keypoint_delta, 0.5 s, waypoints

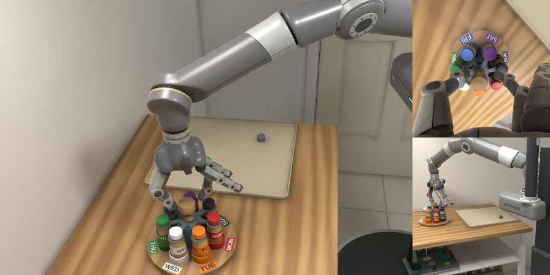R -107 725 805, 0 100 0, 94 0 35, 53, tips 0 -37 176, 30 121 161, 0 39 179, -30 123 159. Camera 864, -5 57 82, 100 8 0

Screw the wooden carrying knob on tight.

R499499502548501473453501527t500501500i500503497m500495500r500503497
